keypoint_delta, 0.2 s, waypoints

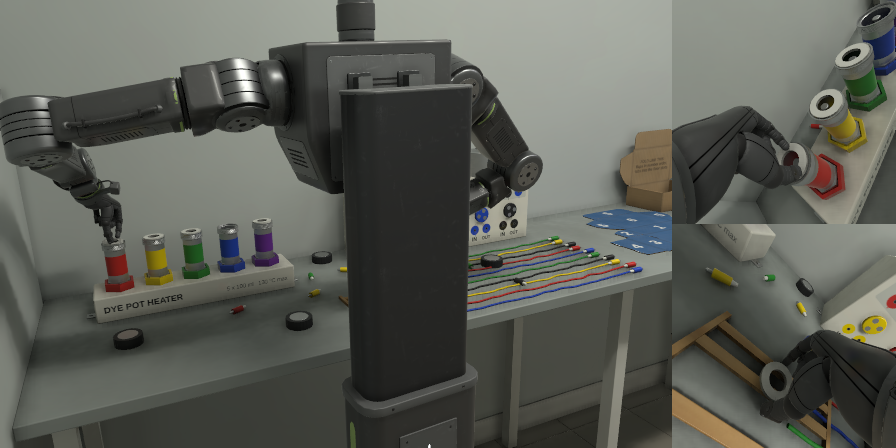R 94 512 1245, 0 100 -1, -38 1 93, 35, tips 12 7 105, 12 72 105, 5 36 62, -8 34 55, -17 33 50. L -523 343 1217, 1 100 1, -6 1 -100, 13, tips 13 -21 105, 13 -56 105, 5 -36 63, -8 -34 56, -18 -33 50. Base. Camera 528, -1 27 96, 100 4 0

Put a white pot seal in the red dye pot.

R500500499501500498497499506t500500500i500500500m500500499l500500500 L501502501501500493495500503t500500501i499498500m500500500r500499500l500501500 B500500500
